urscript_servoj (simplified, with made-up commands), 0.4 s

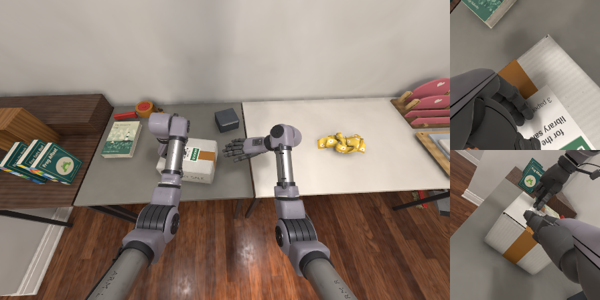R joints 38 -4 73 43 -98 -69, 594 -96 144, 2 17 -99, 12 98 17, 29, tips 55 104 74, 30 143 97, 5 153 102, -20 145 97, -44 122 85. L joints 45 -7 59 -10 -103 84, 627 206 143, -7 -52 -85, -13 -84 53, 25, tips 15 -26 124, 22 -66 125, 5 -66 125, -11 -40 66, -27 -38 59. Torso joints 478. Base. Head 0 58. Camera 229 0 807, 53 0 -85, 0 -100 0
right: servoj([0.6611, -0.0717, 1.2767, 0.7556, -1.7165, -1.2012])
right: rq_move(178)
right: set_thumb([0.055, 0.104, 0.074])
right: set_index([0.030, 0.143, 0.097])
right: set_middle([0.005, 0.153, 0.102])
right: set_ring([-0.020, 0.145, 0.097])
right: set_little([-0.044, 0.122, 0.085])
left: servoj([0.7897, -0.1202, 1.0248, -0.1810, -1.8036, 1.4643])
left: rq_move(189)
left: set_thumb([0.015, -0.026, 0.124])
left: set_index([0.022, -0.066, 0.125])
left: set_middle([0.005, -0.066, 0.125])
left: set_ring([-0.011, -0.040, 0.066])
left: set_little([-0.027, -0.038, 0.059])
set_torso([0.478])
set_base([0.000, 0.000, 0.0000])
set_head([-0.0002, 1.0122])

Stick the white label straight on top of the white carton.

right: servoj([0.6603, -0.0723, 1.2783, 0.7548, -1.7177, -1.2003])
right: rq_move(179)
right: set_index([0.031, 0.144, 0.096])
right: set_ring([-0.020, 0.144, 0.098])
left: servoj([0.7936, -0.0947, 1.0152, -0.1607, -1.7978, 1.4524])
left: rq_move(175)
left: set_index([0.023, -0.071, 0.126])
left: set_middle([0.005, -0.071, 0.126])
left: set_little([-0.027, -0.038, 0.058])
set_head([0.0027, 1.0127])
